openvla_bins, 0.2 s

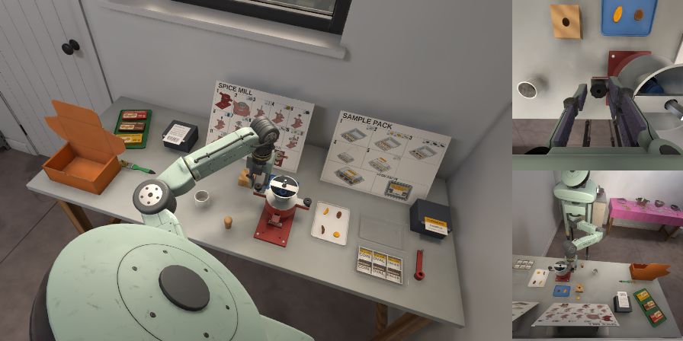R 7 47 1107, -7 66 75, 96 26 -14, 35. Base. Camera 1004, 7 -67 -74

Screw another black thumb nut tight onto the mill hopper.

128 128 128 133 71 63 74 128 128 128
